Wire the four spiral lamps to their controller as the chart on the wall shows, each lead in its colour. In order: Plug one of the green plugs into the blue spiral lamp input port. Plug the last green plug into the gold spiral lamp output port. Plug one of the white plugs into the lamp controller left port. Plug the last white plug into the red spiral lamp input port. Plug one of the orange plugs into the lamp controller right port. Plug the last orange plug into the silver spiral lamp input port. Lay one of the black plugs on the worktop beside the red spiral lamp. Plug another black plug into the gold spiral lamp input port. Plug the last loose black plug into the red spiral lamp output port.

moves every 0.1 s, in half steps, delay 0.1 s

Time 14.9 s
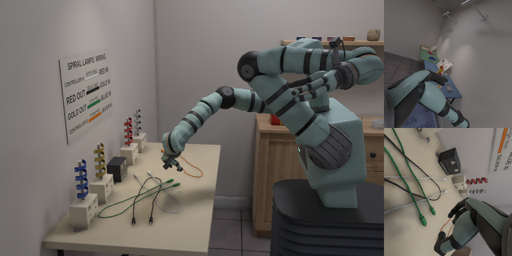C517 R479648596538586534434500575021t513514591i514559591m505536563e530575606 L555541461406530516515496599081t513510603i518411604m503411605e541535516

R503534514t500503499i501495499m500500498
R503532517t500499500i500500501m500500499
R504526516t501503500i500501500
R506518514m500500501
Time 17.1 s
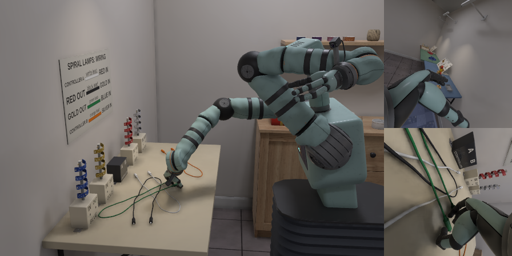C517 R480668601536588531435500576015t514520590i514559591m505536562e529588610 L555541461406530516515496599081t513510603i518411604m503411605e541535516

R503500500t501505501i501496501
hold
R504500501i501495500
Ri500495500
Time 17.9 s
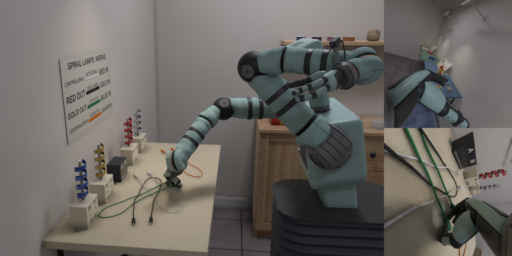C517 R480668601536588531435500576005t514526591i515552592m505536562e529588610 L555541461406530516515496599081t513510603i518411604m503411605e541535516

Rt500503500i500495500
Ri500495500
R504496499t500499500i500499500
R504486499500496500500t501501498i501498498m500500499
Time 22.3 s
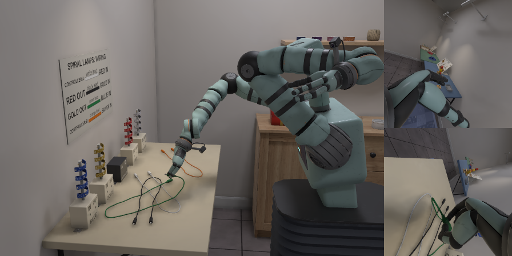C517 R475644569453588505488500401002t515527591i515548591m505537555e538566638 L555541461406530516515496599081t513510603i518411604m503411605e541535516

hold
hold
hold
R504498499
hold
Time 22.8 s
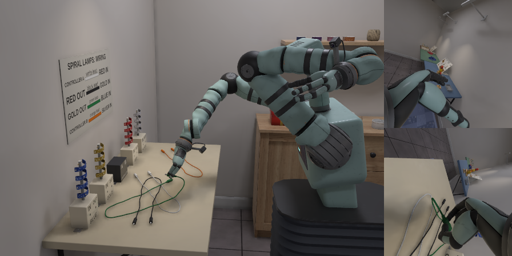C517 R476644569453588505488500401002t515527591i515548591m505537555e538566638 L555541461406530516515496599081t513510603i518411604m503411605e541535516

R504498499
hold
hold
B502503500
B507510500
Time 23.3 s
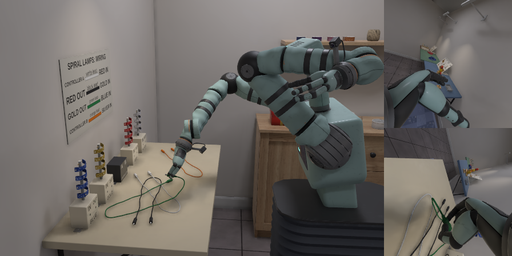C517 R476644569453588505488500401002t515527591i515548591m505537555e538566638 L555541461406530516515496599081t513510603i518411604m503411605e541535516

B513520500
B520530500
B527539500
B531545500
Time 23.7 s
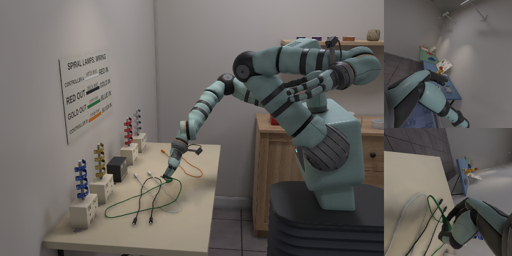C517 R470644562453588505488499401002t515527591i515548591m505537555e531567630 L549541455406530516515496599081t513510603i518411604m503411605e534535508

B533549500
B536550499
B535550499
B532547500
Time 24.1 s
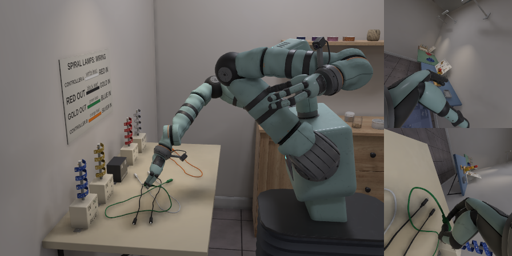C517 R455642543452588505488499401002t515527591i515548591m505537555e514567610 L535540436406529516516496599081t513510603i518411604m503411605e517535488

B528543502
B523535501
B516525500
B509514500
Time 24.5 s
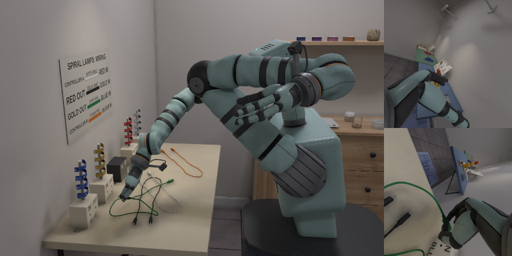C517 R439644523453588506488500401002t515527591i515548591m505537555e499569594 L517541415406530516515495599081t513510603i518411604m503411605e501538474

hold
hold
R493500504
R489502503
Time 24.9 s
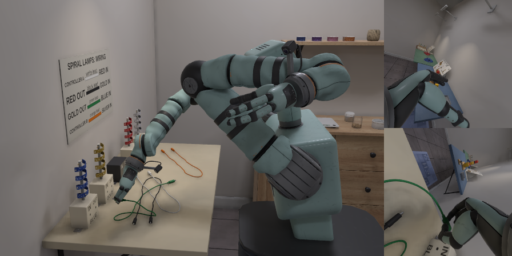C517 R437643521453588506488500401002t515527591i515548591m505537555e496569591 L515541414406530516515496599081t513510603i518411604m503411605e498538470

hold
R486502500
R487500501
R490498504
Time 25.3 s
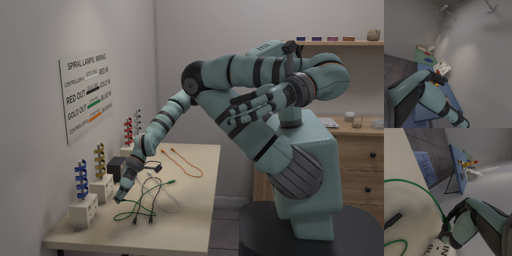C517 R436644521453588506488500401002t515527591i515548591m505537555e496570591 L515541414406530516515496599081t513510603i518411604m503411605e498538470

hold
hold
hold
R477512511
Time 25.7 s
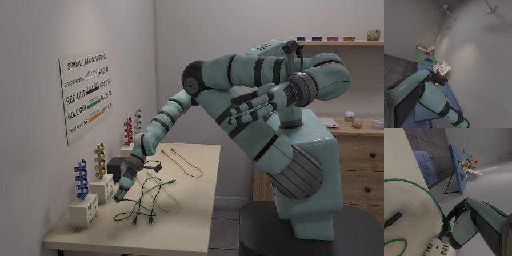C517 R436643522453588506488500401002t515527591i515548591m505537555e496570591 L515541414406530516515496599081t513510603i518411604m503411605e498538470

R462524521
R452530525 L496502501
R447530521t500504498i501496498
R448526509500500500500t500505498m500500499
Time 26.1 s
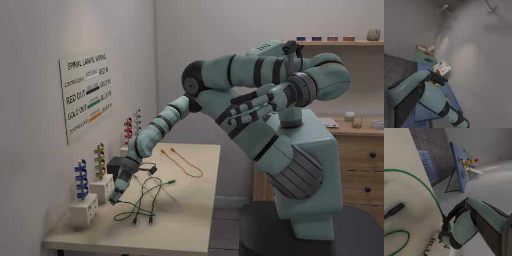C517 R430647525453588505488500401002t515527591i515548591m505537555e495579593 L515541414406530516515496599081t513510603i518411604m503411605e498538470

R452520497i501495498
R460516491t501506498m500501498
R470512493t501506497i501494497
hold
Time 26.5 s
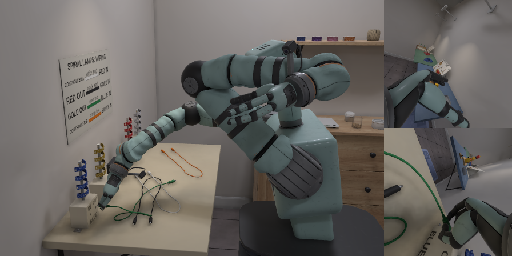C517 R421652525454588505488500401002t514528590i516548592m505537554e493590590 L515541414406530516515496599081t513510603i518411604m503411605e498538470

R490504501t501505498m500500499
Rt500503499i500496498
Rt500502499i500497498m500499501
Rm500499502
